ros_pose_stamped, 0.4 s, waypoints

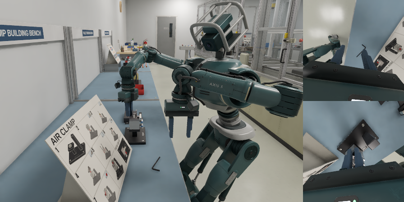R 499 -22 129, -1 1 -100, -71 -70 0, 8. L 382 358 180, 1 0 -100, 98 -21 1, 50. Base. Camera 661 1001 517, -25 -92 -30, -97 26 0
right_pose: {position: {x: 0.4991, y: -0.0216, z: 0.1291}, orientation: {x: -0.922, y: 0.388, z: 0.006, w: 0.001}}
right_gripper: {position: 0.0082}
left_pose: {position: {x: 0.3824, y: 0.3584, z: 0.1804}, orientation: {x: 0.779, y: 0.627, z: 0.005, w: 0.002}}
left_gripper: {position: 0.0499}
base: {forward: 0.0000, left: 0.0000, turn_left: 0.000}

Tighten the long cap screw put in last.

right_pose: {position: {x: 0.5000, y: -0.0213, z: 0.1291}, orientation: {x: -0.928, y: 0.371, z: 0.006, w: 0.000}}
right_gripper: {position: 0.0232}
left_pose: {position: {x: 0.3823, y: 0.3581, z: 0.1805}, orientation: {x: 0.779, y: 0.627, z: 0.005, w: 0.002}}
